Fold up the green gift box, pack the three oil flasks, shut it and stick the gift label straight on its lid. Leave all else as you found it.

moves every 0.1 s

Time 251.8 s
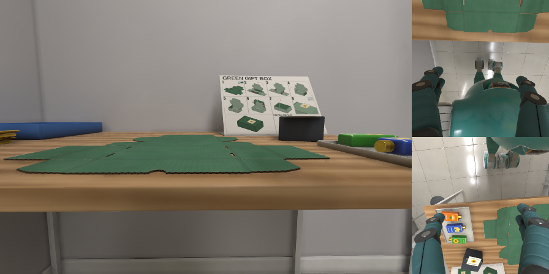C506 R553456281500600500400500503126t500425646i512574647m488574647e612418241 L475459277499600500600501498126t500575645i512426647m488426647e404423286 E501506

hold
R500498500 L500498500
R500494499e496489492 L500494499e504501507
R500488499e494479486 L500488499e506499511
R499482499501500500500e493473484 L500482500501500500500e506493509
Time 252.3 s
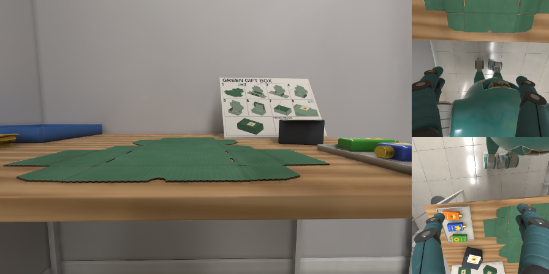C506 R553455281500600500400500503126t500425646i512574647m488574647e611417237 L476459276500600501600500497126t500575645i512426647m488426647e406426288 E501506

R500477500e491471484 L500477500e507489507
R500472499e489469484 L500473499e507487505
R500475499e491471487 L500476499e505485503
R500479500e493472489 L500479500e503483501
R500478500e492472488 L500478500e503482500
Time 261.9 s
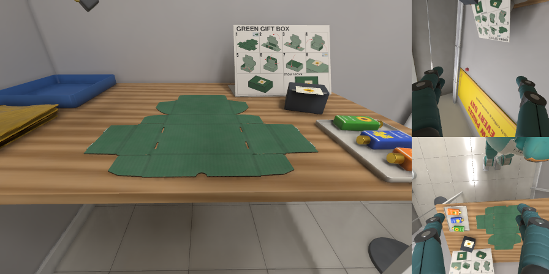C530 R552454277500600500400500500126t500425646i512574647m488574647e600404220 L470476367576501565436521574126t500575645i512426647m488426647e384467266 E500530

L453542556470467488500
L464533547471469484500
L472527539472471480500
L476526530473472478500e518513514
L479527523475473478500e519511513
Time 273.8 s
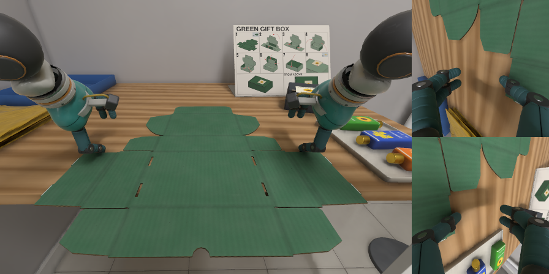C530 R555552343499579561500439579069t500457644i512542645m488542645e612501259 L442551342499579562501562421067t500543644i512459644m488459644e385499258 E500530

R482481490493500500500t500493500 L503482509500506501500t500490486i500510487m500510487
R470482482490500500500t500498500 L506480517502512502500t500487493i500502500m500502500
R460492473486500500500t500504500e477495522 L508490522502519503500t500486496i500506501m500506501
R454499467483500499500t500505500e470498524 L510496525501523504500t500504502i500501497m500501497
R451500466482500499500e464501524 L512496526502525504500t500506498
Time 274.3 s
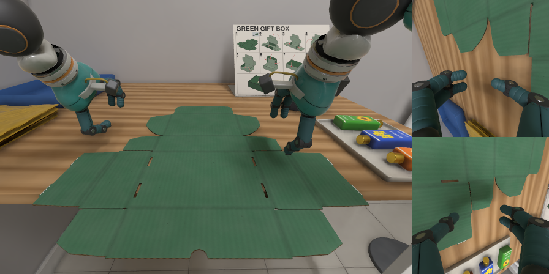C530 R538546331500590543500457590072t500454644i512543645m488543645e603498268 L446545351512578562477562425040t500528633i512471635m488471635e386493262 E500530

R450501465482500500500t500502500 L513497527503527503500t500503498i500497500m500497500
R451502465481500500500 L512500527502527503500t500490495i500506498m500506498
R452503466482500500500 L512500527502527504500t500499499i500500499m500500499
R453505467483500500500 L512500527503527504500t500495497i500506496m500506496
R457508469484499500500 L512501526503526504500t500505499i500496499m500496499
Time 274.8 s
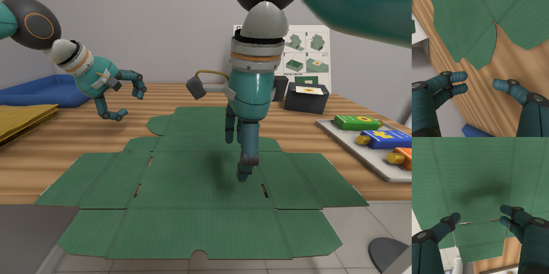C530 R511547311500599512500488599070t500455644i512543645m488543645e580501278 L454544366536577552441562449039t500528630i512472631m488472631e394490270 E500530

R462510473486499500500e465501507 L511502525503524504500t500504500
R474518482490500500500e478497505 L510504522503522504500
R486524491e489503500 L509507520502520503500
R495522495504500500500e500509496 L506515512501513502500t500501500
R499513496512500500500 L503519505501505502500
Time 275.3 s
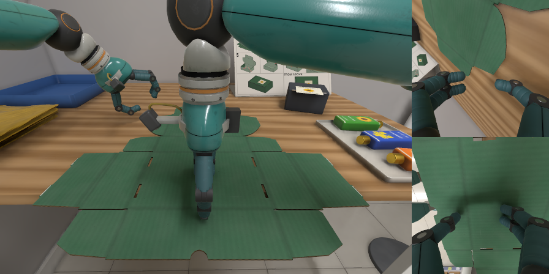C531 R499557302501600500499500600070t500455644i512543645m488543645e569503279 L460548376550577539424561477046t500532630i512469630m488469630e415491280 E500530

R500506496515500501500 L499515501
R500503496515500501500
R500503498510500500500 L499502500500500500500
L501501500
L509502501
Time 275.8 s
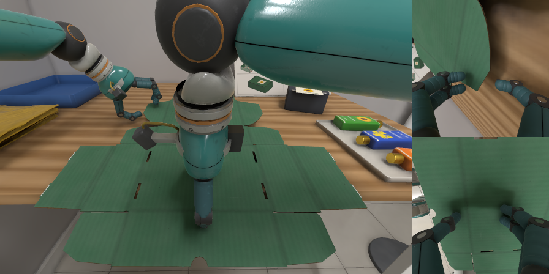C530 R499558302500598520499480598070t500456644i512543645m488543645e572505278 L460552376550578539423560478046t500532629i512469630m488469630e418493281 E500530

L519503501
L523503501
R501502501499501501500 L521501501501501501500
R501502502494501500500 L513496498503505503500
R501503504488500500500 L506491495507511505500
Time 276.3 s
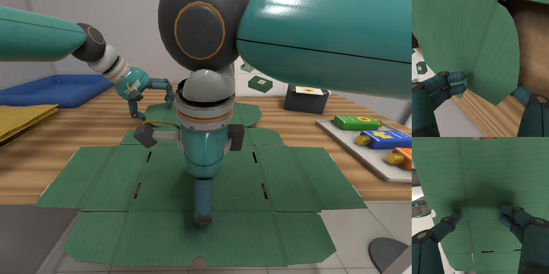C530 R499558302500599516500484599070t500456644i512543645m488543645e572505278 L470552376549578539421559482047t500532629i512469630m488469630e422493282 E500530

R500505504485500500500 L502485490512520507500
R500507504485499500500t500501500 L502480485516528510500e473494494
R501507503489496500500i500502501m500501501 L502476479520535512500e468492491
R503508501494493499500 L501472474523540512500e465494488
R505508501497486498500m500503502 L499471469524540511500e464496485
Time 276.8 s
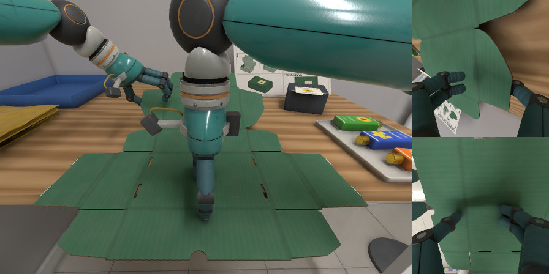C530 R499557303500600499495501600067t500456644i512541644m488540644e569503279 L470541366556575535420539545048t500534630i512468630m488468630e407491277 E500530

R508508502498478496500i500504502m500504502 L498470465524537509500t500498499e464496482
R510508505500469493500m500506502 L498471461522534506500t500497499e465497479
R511509507504463488500i500504502m500508502 L498474459519531504500e468498478
R510509508510460484500m500508501 L497479457518527504500e469497477
R510509508514459482500i500505502m500503500 L496482455517525505500t500497499
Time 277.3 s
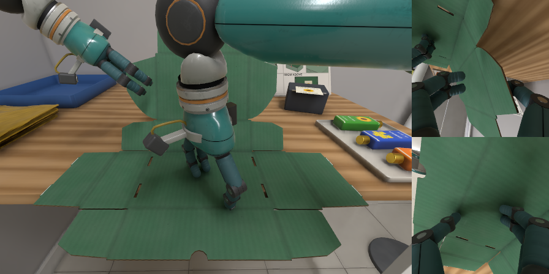C530 R503557307513598513442497581071t500456644i512541644m488545646e569496282 L469526345567569527460502592048t500533630i512468630m488468630e388489266 E500530

R509508509517458479500m500498499 L496488453515523505500
R507508510519458478500e491483506 L496493451514521506500
R506508508520467481500i500504503e492487505 L496500451514520506500
R505509504520478486500 L496505451513520505500
R505511502519488491500 L497512452509516503500
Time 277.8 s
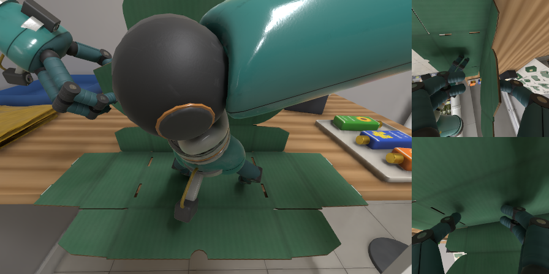C530 R505556311518578560404499529070t500456644i512544644m488544646e566489285 L466524317569569519500473596046t500532629i512468630m488468630e374488251 E500530

R505512501517494496500 L498515456505511502500
R505512501514498498500i500503503 L499519461502508501500e487498477
R504512502510499497500 L499520467502506501500
R503511503506500496500i500502503 L499519475501505501500t500499500
R503510503503501496500 L499517482501504501500
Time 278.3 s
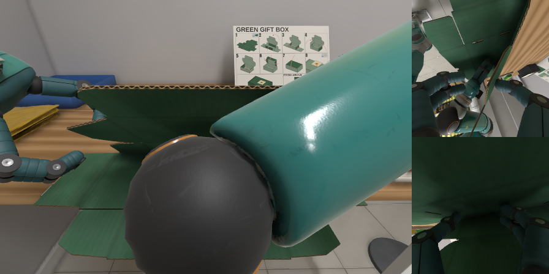C530 R506557311512560579403492521071t500456644i512544645m488544646e565492284 L465533297570570514515467593046t500532629i512468630m488468630e367488239 E500530

L500511491
Rt500499500i500501502 L500504499t500499500
R502509504494502496500 L500491515498498499500
R502508504489502495500 L501478531497494499500t500498501
R502507505484503493500i500500501 L501473547496492499500t500499501
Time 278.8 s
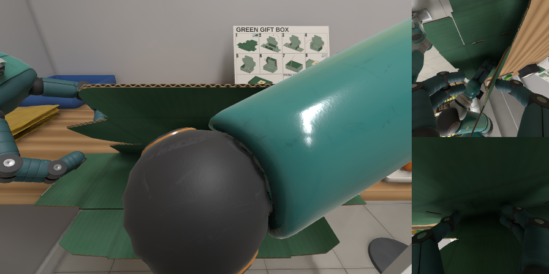C530 R506556311513563577403493522071t500456644i512545646m488544646e566492284 L465531300570570515513467594046t500532630i512468630m488468630e368488241 E500530

R502507505479504493500i500500501 L499475556496490498500
R502508502475510498500 L498482560491485496500e519499531
R502510499474519504500i500499502 L497489561486480495500e521499531
R501511495475528510500 L495496557485478494500e521501527
R500511492476535514500i500499502 L491503549486479494500t500501499e518503521
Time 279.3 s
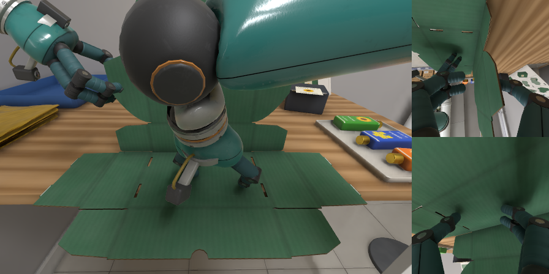C530 R505556310519589541412497548071t500456644i512544645m488544646e568491284 L464523331569569522482487598046t500532630i512468630m488468630e379488258 E500530

R499509491480534513500 L485506535490484496500e511502512
R498507492484529509500 L482506523493490497500e504501504
R498506494489519505500i500498501 L485502513497494498500e501500501
R500506496494510502500 L492502506499497499500
hold
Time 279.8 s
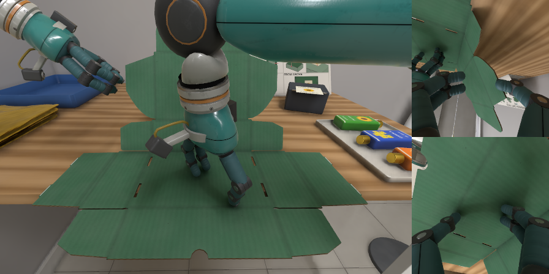C530 R504557306512599511442498581071t500456644i512545646m488544646e569497282 L457524342569568525465500594047t500533629i512468630m488468630e382488261 E500530

R501506498498501498500i500497501
hold
Ri500496501
hold
Ri500496500
Ri500495500 L500501501499500500500
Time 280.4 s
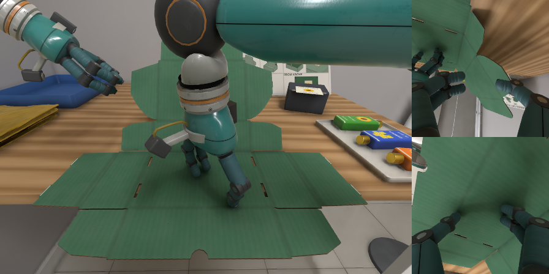C530 R504557306512599511442498582071t500456644i512545645m488544646e569497282 L457525342569568526465500594047t500533629i512468630m488468630e382489261 E500530

L500502501
hold
Ri500494501
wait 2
R502494498498500499500t500505494i500489490m500492490 L506503492495492503500t500503506i500492511m500492511
R503483495498502499500t500510489i500487485m500488485e503490503 L512505483490484507500t500508513i500489515m500489515
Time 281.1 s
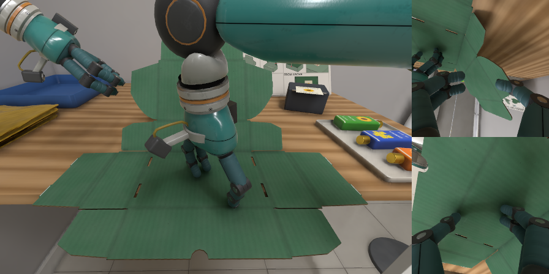C531 R504556306513599510443499582066t500457643i512539643m488540643e569497282 L458526341566570526461503592050t500534631i512466634m488466634e382488260 E500530

R504481487500506502500t500511489i500495494m500494494e510492501 L516504477488480509500t500509513i500491512m500491512
R507490476500511506500t500513496i500497501m500496501 L518506475486477509500
R509499470501514508500t500496502i500499496m500499496 L520509475484475510500t500503503
R510503469502515508500t500496499i500498494m500498494 L522509476483474510500
R510506468502514508500t500497495 L524512477482474511500
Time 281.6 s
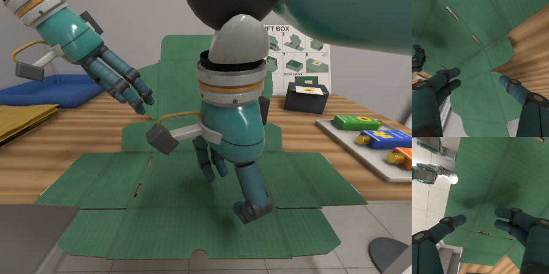C530 R507551294504599511461492592048t500466635i512531632m488531632e579499279 L467529328539587529425512565069t500543644i512457645m488457645e385479265 E500530

R509510468503512509500t500505496i500499499m500498499 L526515479482473511500t500501500
R508515473506507509500t500512495i500491497m500491497 L528518485483473511500
R506519478510500508500t500501500i500499500m500499500 L529521491484475510500
R504520487512493507500t500496499i500503500m500503500 L530523495485477510500
R502519495514489506500t500494500i500505501 L528526497486479509500
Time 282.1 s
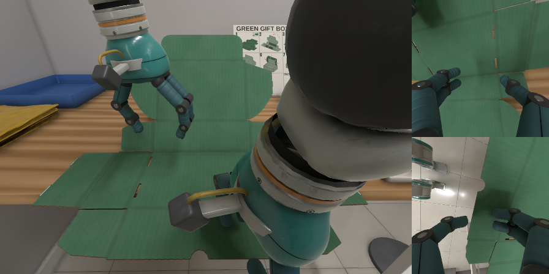C530 R511559281489596525470473591041t500470630i512528630m488528630e592508269 L481539321509599512402507519070t500544644i512457645m488457645e408481280 E500530

R501515499514487504500 L523529499489483507500
R500510502512488503500 L516532499492488505500
R499505510507493502500 L509532500496493502500
R500502516 L502530500
R500500518e501491505 L499523500
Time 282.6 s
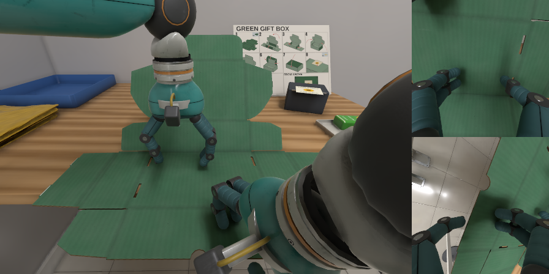C530 R511563285479590539458456579047t500467629i512531630m488531630e597509265 L489555320500600500400500499070t500544644i512457645m488457645e423489283 E500530

R500499515 L500514500
R500495508498501499500 L500510500
R500490504496502498500 Lt500499500
R500485505494502498500
R500482508492503497500t500501500 Lm500498500
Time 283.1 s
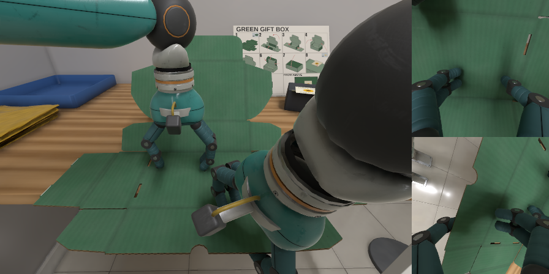C530 R511560289482592534459461582048t500466630i512531630m488531630e596505269 L489557320501600500400501499070t500545644i512458645m488458645e423490283 E500530

R501481513489507495500 Li500498500
R502481519485512493500 Lt500498501i500498501
R503482524482518494500t500505498 Lt500498501i500498501m500498501
R504485528482522495500t500506498 Lt500498501m500498501
R505490531485523497500t500507497 Li500498501m500498501
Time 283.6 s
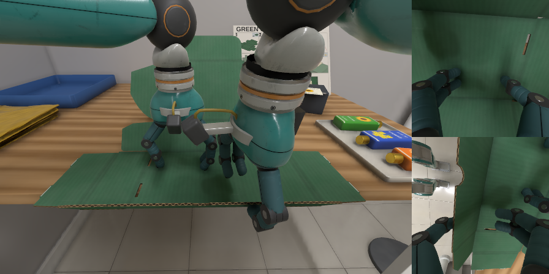C530 R513551298497599510480490597050t500464631i512531630m488531630e588498277 L489557320500600501400500498070t500545644i512457645m488457645e423490283 E500530

R505495532489521498500t500507497 Lt500498500
R503501532494513499500t500507498 Li500498501
R501505530
R500507525500501500500t500506498 Lm500498501
R500509519 Lt500498501
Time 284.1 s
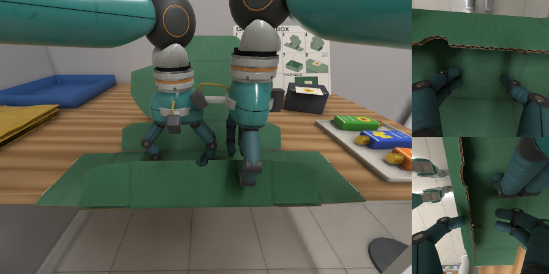C530 R514552312500600499500501600047t500467629i512531630m488531630e582497279 L489557320501600501400501498070t500544644i512457645m488457645e423490283 E500530

R500507511t500506498
R501503505t500505499
R503498498 Li500498501
R507494491
R512493483t500504500
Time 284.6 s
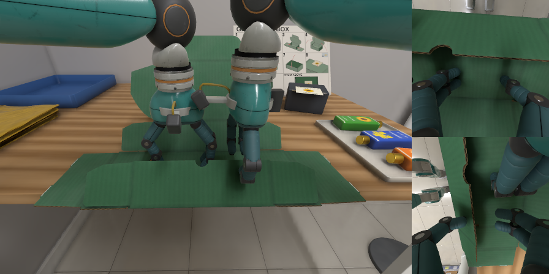C530 R515552311500600500500500600044t500470628i512531630m488531630e583497279 L489557320501600501400501498070t500544644i512457645m488457645e423490283 E500530

R516494478501499500500e522497493
R516498476503492500500t500500501
R512501476506486500500t500499501
R509503477506487500500t500498501
R506503480505491500500t500498501
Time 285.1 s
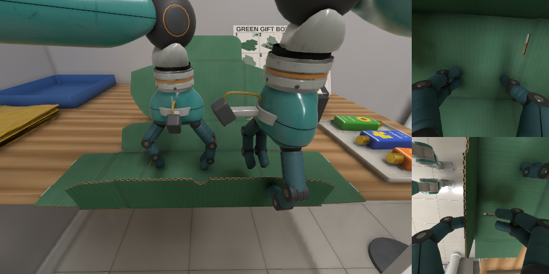C530 R522550299499600507484493599043t500471629i512531630m488531630e594496274 L489557320501600501400501498070t500544644i512457645m488457645e423490283 E500530

R504502488503494500500t500497500
R502502495502497501500 Lt500498500
R501501499
Rt500499500
hold
hold
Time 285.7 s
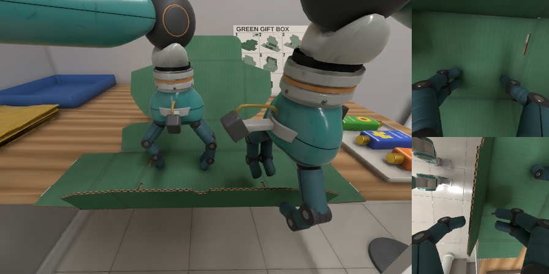C530 R523551295497599511479489597046t500467629i512531630m488531630e598497272 L489557320501600501400501498070t500544644i512457645m488457645e423490283 E500530

hold
hold
R500501502 Lm500497500
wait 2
R500500501
Lm500498500
R500499500500501501500t500503500i500496500m500496500
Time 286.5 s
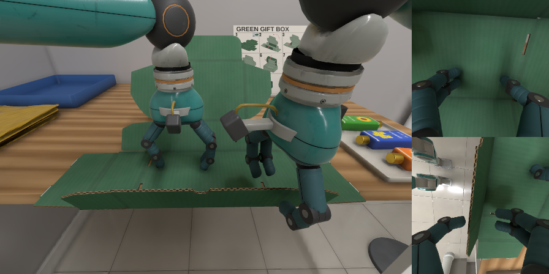C530 R523551295497599511479489597046t500468629i512531630m488531630e597497272 L489557320501600501400501498070t500544644i512457645m488456645e423490283 E500530

R503490497501504507500t500504500
R504480493503507515500t500507500i500495500m500495500 Lm500499500
R495476492503508522500i500495500m500496500
R484480493501507528500m500496500
R487495498495504534500t500500501i500500501m500500501
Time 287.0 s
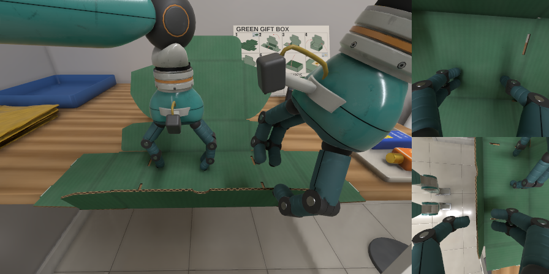C530 R518541291462591515497482598033t500475629i512524630m488525630e609499263 L489557320501600501400501498070t500544644i512457645m488456645e423490283 E500530

R500511505491501536500t500502498i500497499m500497499 Lm500500501
R522524511490499531500t500501500i500499500m500498500
R538531512491498523500t500503498i500496499m500496499
R543531511493498516500t500509496i500492497m500492497
R539525511494498512500t500502500i500499500m500499500
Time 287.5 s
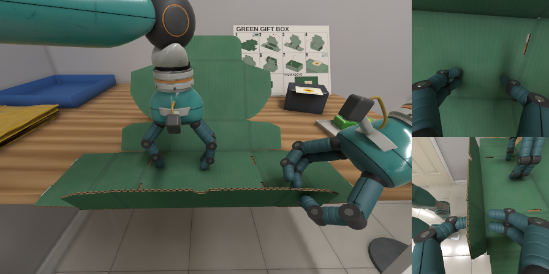C530 R531552295427568502500497600024t500479627i512520629m488520629e623507239 L489557320501600501400501498070t500544644i512457645m488456645e423490283 E500530

R524511520t500497502i500503501m500503501 Lm500501500
R506498528499499502500m500504502
R493490530i500503501 Lt500497501
R486490526500500498500
R478492522500500492500
